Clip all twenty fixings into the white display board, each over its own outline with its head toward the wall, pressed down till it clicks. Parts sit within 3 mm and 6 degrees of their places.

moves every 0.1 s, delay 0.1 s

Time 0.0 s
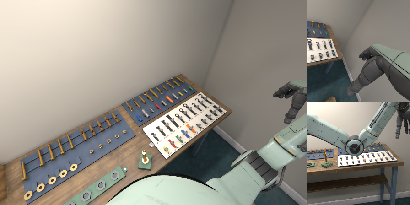C549 R632614343500600500528500596115t519487648i527625649m505626650r484626645e579621284

hold
Rm500498500
Ri497500500m500477498r500488501
Ri495500500m501448482r500451492
Ri493500499m502436455r502430465
Rm502455450r503442438
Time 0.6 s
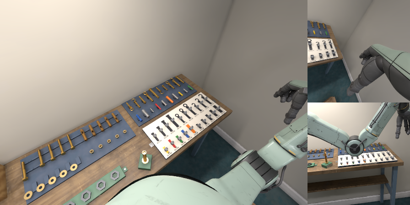C549 R632614343500600500528500596091t519487648i522623649m506571629r483575635e579621284

Rm502481465r503474446
Rm501496487r501495471
Rm500499492
hold
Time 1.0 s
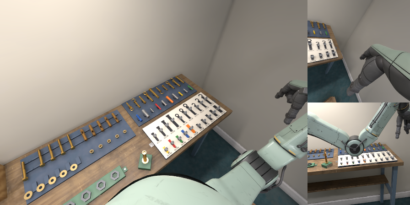C549 R632614343500600500528500596081t520487647i520621650m508553594r487548581e579621284

Rm500500496r500500499 B500500497
B500500490
B500500480
R501500499 B500500470
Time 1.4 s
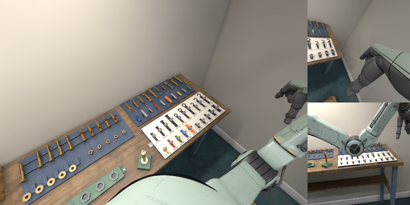C549 R632614343500600500528500596081t520487647i520621650m508553590r487548580e579621284

B500500461
B500500454
R500499499 B500500448
R500499499 B500500443
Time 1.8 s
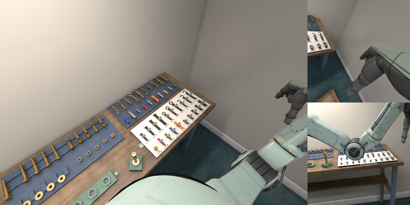C549 R632614342500600500528500596081t520487647i520621650m508553590r487548580e579621284

R500500499 B500500439
B500500437
B500500436
R500500500 B500500437
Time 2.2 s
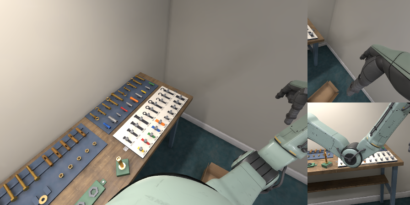C549 R632614342500600500528500596081t520487647i520621650m508553590r487548580e579621284

B500500441
B500500445
B500500451
B500500457
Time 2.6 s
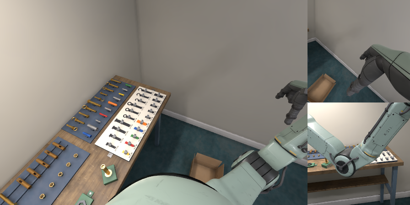C549 R632614342500600500528500596081t520487647i520621650m508553590r487548580e579621284

R499499501 B500500465
B500500474
R499500501 B500500485
R498500501 B501500495
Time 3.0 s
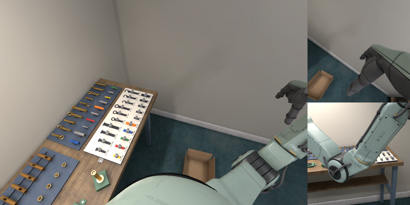C549 R632614343500600500528500596081t520487647i520621650m508553590r487548580e579621284

B508500506
B520500518
B533501530
R500503507 B543502538
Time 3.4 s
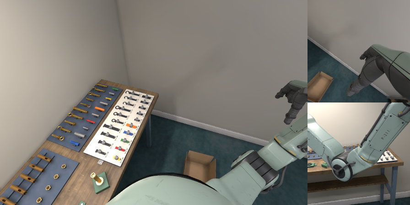C549 R632613343500600501528499596081t520487647i520621650m508553590r487548580e579621286

B549502542
B550502541
B545501537
B536501530
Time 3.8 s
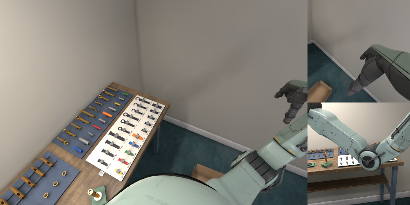C549 R631614343500600500528500596081t520487647i520621650m508553590r487548580e578621284

B523501521
B509500509
R500498495
hold
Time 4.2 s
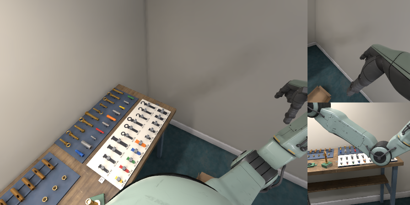C549 R632614343500600499528500596081t520487647i520621650m508553590r487548580e579621284

hold
hold
hold
hold
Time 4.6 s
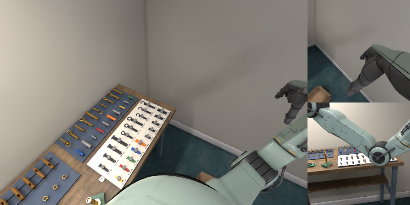C549 R632614343500600500528500596081t520487647i520621650m508553590r487548580e579621284

hold
hold
hold
R500500501
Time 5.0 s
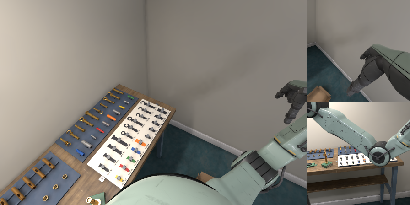C549 R632614343500600500528500596081t520487647i520621650m508553590r487548580e579621284

R500495500e500495500
R500486499e500486500
R500479499e500480500
R499479500e500479500
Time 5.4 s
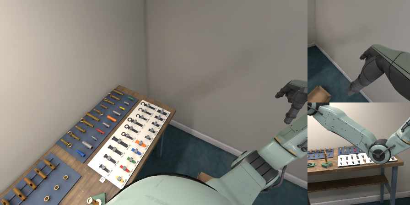C549 R632614343500600500528500596081t520487647i520621650m508553590r487548580e579621285

R499484501e499483500
R500492501
R500498500
hold
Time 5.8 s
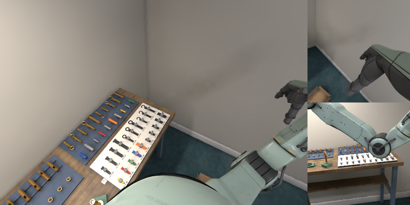C549 R632614343500600500528500596081t520487647i520621650m508553590r487548580e579621285

hold
hold
R490506507500496500500t500502501i500498500
R479513516501492500500t500506501i500495500
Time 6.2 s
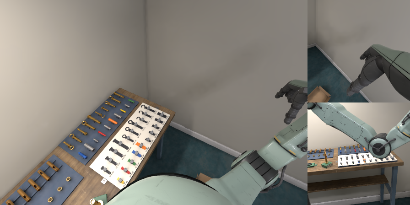C549 R630615344500600500525500597080t520487648i520619650m508553590r487548580e578622285

R467521525501488500500t500509501i500493500
R458527531501485500500t500511501i500495499
R452529531502484500500t500509500
R450528528502484500500t500506499i500495499
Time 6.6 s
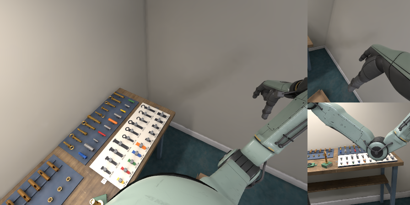C549 R613626356500600502504498600062t520500650i520610651m508553590r487548580e568630289

R449527524502484500500t500505498i500493499
R448526523503484501500t500507500i500491500
R447526521503484501500t500509500i500490500
R445526518503484501500t500510500i500489500
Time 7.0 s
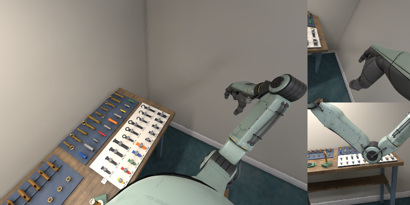C549 R590638367499600505480495598049t520508649i520599650m508553590r487548580e555639291

R444525514503484501500t500511500i500489500
R443524511503484501500t500511500i500490500
R443524508503484502500t500510500i500495500
R442523506503484502500t500510500i500495500
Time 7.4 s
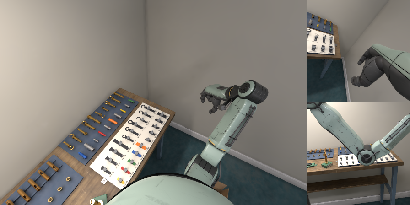C549 R565649373497600509457490590030t520521649i520587650m508553590r487548580e542648290

R441522503503484502500t500502499i500495499
R441521500504484502500t501518496i502477495m500500497r500500498
R441521496504484502500t500501500i500498500m500499500r500501500
R442520493504484503500t499501501m500500501r500500501
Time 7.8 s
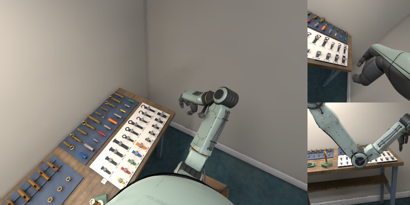C549 R538658373492599513436485576009t520534647i521573648m508552588r487549579e529655285

R442519490504484503500t499496502r500500501
R443518487504485503500
R447516485503486503500
R454514485503488503500
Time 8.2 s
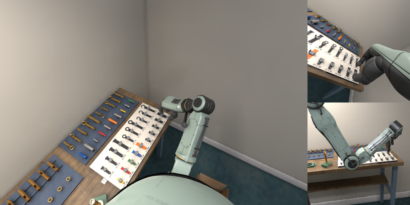C549 R513666368486598516421479558019t519530649i520582650m508553590r487549580e519660277

R466510488502491503500
R478506491501494502500
R490503495501496501500
hold
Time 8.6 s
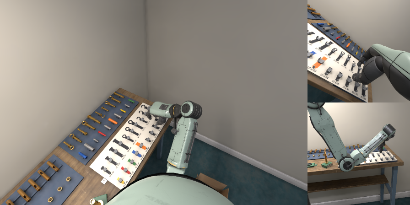C549 R502669364482597517416476549019t519530649i520582650m508553590r487549580e515662273

hold
hold
R487500495501494499500
R472501490502487497500
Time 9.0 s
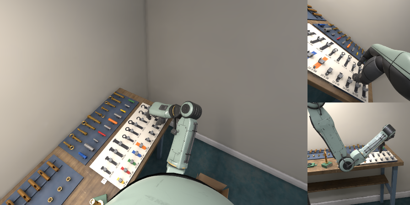C549 R499669363481597517414476545019t519530649i520582650m508553590r487548580e514662273

R458502484505480495500
R447502479507474494500
R442502476508472495500
R442503476508471496500
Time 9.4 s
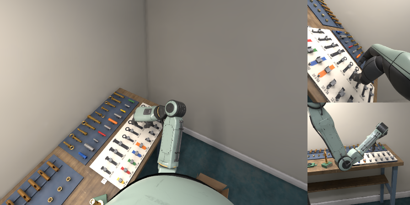C549 R478670355483597520402481510019t519530649i520582650m508553590r487548580e508663272

R443504476508470497500
R443504477509470498500
R443505477509471500500
R443506477509471501500
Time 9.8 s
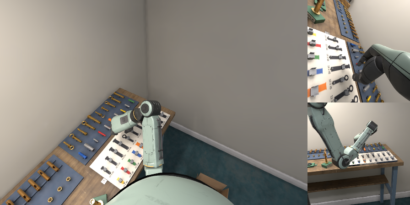C549 R452673345478594525408488464019t519530649i520582650m508553590r487548580e501663272

R444507477509470502500
R445509478509470503500
R449511480508473504500
R456512483507476504500
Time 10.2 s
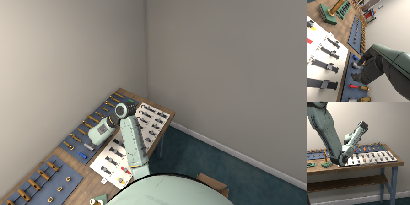C549 R427677335464590525432493427019t519530649i520582650m508553590r487548580e492662274

R469513488505483504500
R482512493502490503500
R492508497
R498503500500499501500
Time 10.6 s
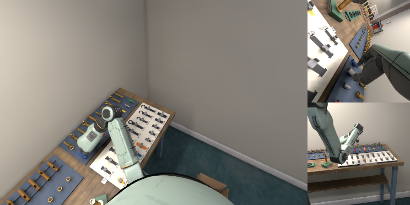C549 R417681331457588522447495416019t519530649i520582650m508553590r487548580e489661275

R500500500
R500499500500500500500
R500500500
hold
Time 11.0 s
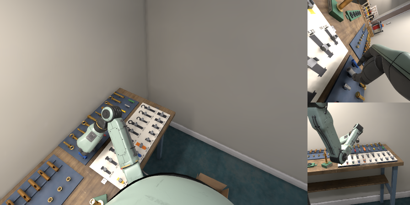C549 R417681331457588522447495415019t519530649i520582650m508553590r487548580e489661275

R500501500
R499507501
R499514503
R499515502
R500512501t500503500i499499500
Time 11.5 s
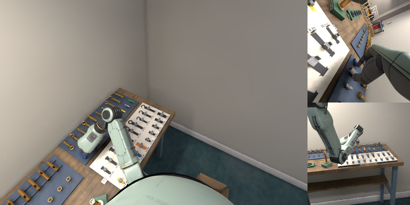C549 R417685332457588522447495415019t519530649i520582650m508553590r487548580e489661274

R500508500t500506500i500496500
R500504500t500506500i500495500
R500502500t500505500i501495500
Rt500505500i500495500
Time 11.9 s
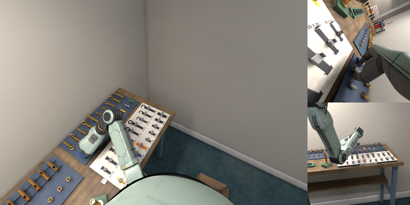C549 R417689332457588522447495415011t519535649i520579650m508553590r487548580e489661274

Rt500505500i500495500
Rt500499500i500495500
Ri501495500
Rt500505499i500498499
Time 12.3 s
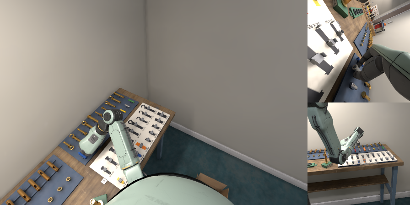C549 R417689332457588522447495415007t519537649i521573650m508553590r487548580e489661274

Rt501512497i501494498m500500498r500500498
Rt502518495i502489496m500499496r500500496
R501498500500501500500t502518495i502486496
R505489502500505500500i502486495m500500496r500500496
